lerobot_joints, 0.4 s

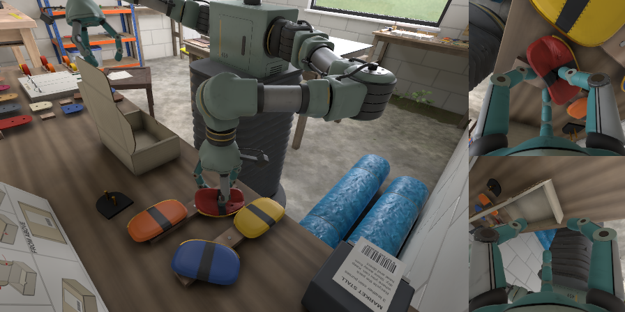R joints 111 35 -93 89 -91 97 -11, 524 -108 1030, 2 37 -93, -80 -55 -23, 73, tips 0 -44 147, 39 22 147, -39 23 147. L joints 86 60 -89 101 -127 107 69, 482 356 826, 0 0 -100, 48 88 0, 38, tips 0 29 145, 22 -13 145, -23 -13 144. Torso joints 262. Base. Camera 768 664 1242, -59 -55 -59, -71 70 6
{"right_j1.pos": 111.0, "right_j2.pos": 35.4, "right_j3.pos": -92.8, "right_j4.pos": 89.3, "right_j5.pos": -90.8, "right_j6.pos": 97.0, "right_j7.pos": -10.9, "right_grip.pos": 51, "right_thumb_x.pos": 0.0, "right_thumb_y.pos": -44.3, "right_thumb_z.pos": 146.7, "right_index_x.pos": 38.5, "right_index_y.pos": 22.2, "right_index_z.pos": 146.5, "right_middle_x.pos": -38.6, "right_middle_y.pos": 22.5, "right_middle_z.pos": 146.6, "left_j1.pos": 86.4, "left_j2.pos": 59.8, "left_j3.pos": -88.8, "left_j4.pos": 101.4, "left_j5.pos": -126.5, "left_j6.pos": 107.0, "left_j7.pos": 68.7, "left_grip.pos": 27, "left_thumb_x.pos": 0.0, "left_thumb_y.pos": 29.5, "left_thumb_z.pos": 145.0, "left_index_x.pos": 22.2, "left_index_y.pos": -13.1, "left_index_z.pos": 144.7, "left_middle_x.pos": -22.9, "left_middle_y.pos": -13.4, "left_middle_z.pos": 144.4, "t1.pos": 261.6, "forward.pos": 0.0, "left.pos": 0.0, "turn_left.pos": 0.0}

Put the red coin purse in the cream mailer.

{"right_j1.pos": 111.0, "right_j2.pos": 35.4, "right_j3.pos": -92.8, "right_j4.pos": 89.4, "right_j5.pos": -90.8, "right_j6.pos": 96.9, "right_j7.pos": -10.9, "right_grip.pos": 51, "right_thumb_x.pos": 0.0, "right_thumb_y.pos": -44.5, "right_thumb_z.pos": 146.1, "right_index_x.pos": 38.3, "right_index_y.pos": 22.6, "right_index_z.pos": 146.2, "right_middle_x.pos": -38.5, "right_middle_y.pos": 22.4, "right_middle_z.pos": 147.2, "left_j1.pos": 86.6, "left_j2.pos": 59.9, "left_j3.pos": -89.0, "left_j4.pos": 99.7, "left_j5.pos": -126.3, "left_j6.pos": 106.9, "left_j7.pos": 66.8, "left_grip.pos": 14, "left_thumb_x.pos": 0.0, "left_thumb_y.pos": 18.4, "left_thumb_z.pos": 146.2, "left_index_x.pos": 13.0, "left_index_y.pos": -7.7, "left_index_z.pos": 146.7, "left_middle_x.pos": -14.8, "left_middle_y.pos": -7.9, "left_middle_z.pos": 146.4, "t1.pos": 261.6, "forward.pos": 0.2, "left.pos": 0.1, "turn_left.pos": 0.0}
